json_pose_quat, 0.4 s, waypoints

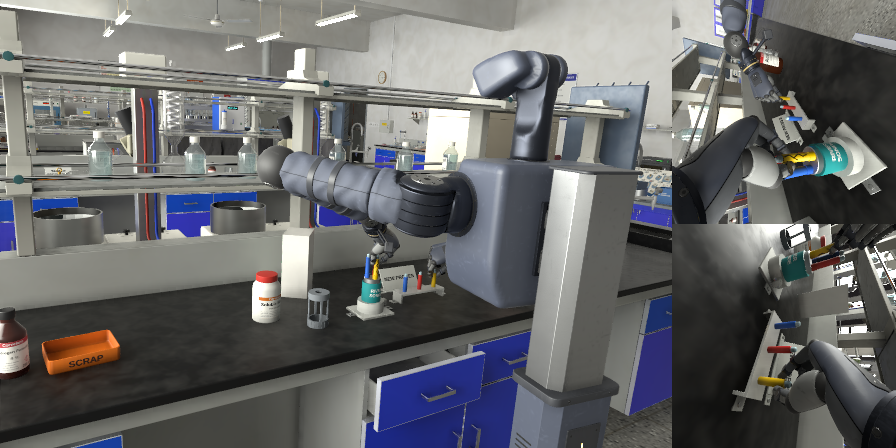R 615 -190 875, 57 -9 -82, 15 99 0, 2, tips 16 34 124, 17 58 125, 6 45 62, -10 43 56, -22 42 51. L 520 78 966, 57 9 -82, -15 99 0, 0, tips 16 -36 124, 17 -58 125, 6 -44 69, -10 -40 60, -21 -40 55. Base. Camera -737 733 1372, 90 -37 -21, -37 -93 5
{"right": {"position": [0.615, -0.190, 0.875], "rotation": [0.300, 0.072, 0.951, -0.025], "gripper": 0.002, "thumb": [0.016, 0.034, 0.124], "index": [0.017, 0.058, 0.125], "middle": [0.006, 0.045, 0.062], "ring": [-0.010, 0.043, 0.056], "little": [-0.022, 0.042, 0.051]}, "left": {"position": [0.520, 0.078, 0.966], "rotation": [0.299, -0.069, 0.952, 0.023], "gripper": 0.000, "thumb": [0.016, -0.036, 0.124], "index": [0.017, -0.058, 0.125], "middle": [0.006, -0.044, 0.069], "ring": [-0.010, -0.040, 0.060], "little": [-0.021, -0.040, 0.055]}, "base": [0.000, 0.000, 0.000]}

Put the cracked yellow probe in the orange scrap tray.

{"right": {"position": [0.614, -0.190, 0.875], "gripper": 0.000, "thumb": [0.017, 0.045, 0.120], "index": [0.018, 0.047, 0.122], "little": [-0.021, 0.042, 0.051]}, "left": {"position": [0.519, 0.078, 0.976], "rotation": [0.300, -0.069, 0.951, 0.023], "thumb": [0.017, -0.056, 0.116], "index": [0.020, -0.039, 0.117], "middle": [0.006, -0.044, 0.065], "ring": [-0.010, -0.040, 0.058], "little": [-0.021, -0.041, 0.052]}}
